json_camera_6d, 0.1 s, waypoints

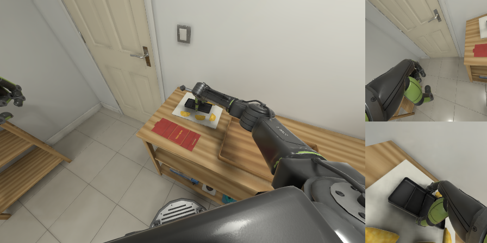R 111 -112 833, -1 64 77, 40 -70 59, 78, tips 14 1 124, 24 95 125, 7 95 125, -9 40 60, -21 40 54. L -412 -22 302, -1 64 77, 24 75 -62, 15, tips 17 -26 107, 18 -68 108, 6 -43 74, -10 -40 66, -22 -39 60. Base. Head -14 50. Camera 594, 0 -64 -77
{"right": {"position": [0.111, -0.112, 0.833], "rotation": [-0.918, -0.313, 0.244, 0.397, -0.705, 0.588], "gripper": 0.078, "thumb": [0.014, 0.001, 0.124], "index": [0.024, 0.095, 0.125], "middle": [0.007, 0.095, 0.125], "ring": [-0.009, 0.040, 0.060], "little": [-0.021, 0.040, 0.054]}, "left": {"position": [-0.412, -0.022, 0.302], "rotation": [0.971, -0.179, 0.158, 0.239, 0.748, -0.619], "gripper": 0.015, "thumb": [0.017, -0.026, 0.107], "index": [0.018, -0.068, 0.108], "middle": [0.006, -0.043, 0.074], "ring": [-0.010, -0.040, 0.066], "little": [-0.022, -0.039, 0.060]}, "base": [0.000, 0.000, 0.000], "head": [-0.243, 0.872]}

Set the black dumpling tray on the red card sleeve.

{"right": {"position": [0.110, -0.137, 0.800], "rotation": [-0.918, -0.310, 0.249, 0.397, -0.707, 0.585], "gripper": 0.063, "thumb": [0.015, 0.016, 0.125], "index": [0.024, 0.087, 0.126], "middle": [0.007, 0.089, 0.125], "ring": [-0.010, 0.041, 0.057], "little": [-0.021, 0.041, 0.052]}, "left": {"position": [-0.413, -0.022, 0.302], "rotation": [0.971, -0.179, 0.159, 0.239, 0.748, -0.619], "gripper": 0.015, "thumb": [0.017, -0.025, 0.107], "index": [0.018, -0.068, 0.108], "middle": [0.006, -0.043, 0.075], "ring": [-0.010, -0.040, 0.066], "little": [-0.021, -0.039, 0.059]}, "base": [0.000, 0.000, 0.001], "head": [-0.241, 0.872]}
